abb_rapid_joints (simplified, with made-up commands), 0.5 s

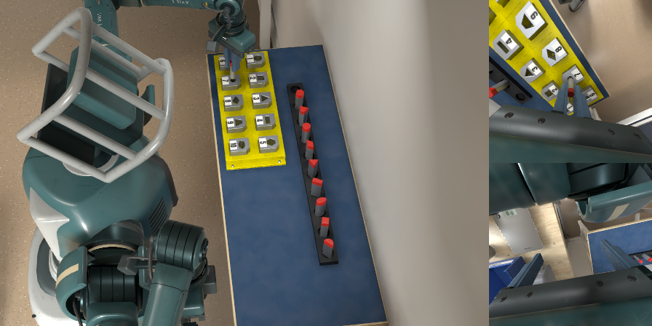R joints 170 76 -110 134 -33 115 -111, 180 -281 304, 0 0 -100, 0 100 0, 110. L joints 111 99 -109 116 -92 93 -121, 317 465 71, 0 -1 -100, -65 76 -1, 11. Torso joints 373. Base. Camera 218 -812 1429, 6 58 -81, 99 -11 -1
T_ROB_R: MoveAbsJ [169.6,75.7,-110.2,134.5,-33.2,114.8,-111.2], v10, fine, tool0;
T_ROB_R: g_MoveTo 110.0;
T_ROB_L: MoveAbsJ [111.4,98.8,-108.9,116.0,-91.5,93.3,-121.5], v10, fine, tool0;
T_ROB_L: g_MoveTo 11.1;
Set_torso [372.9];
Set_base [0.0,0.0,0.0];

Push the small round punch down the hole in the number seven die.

T_ROB_L: MoveAbsJ [110.0,98.6,-109.9,116.0,-92.3,91.0,-121.2], v30, fine, tool0;
T_ROB_L: g_MoveTo 6.5;
Set_base [-0.1,0.1,0.0];
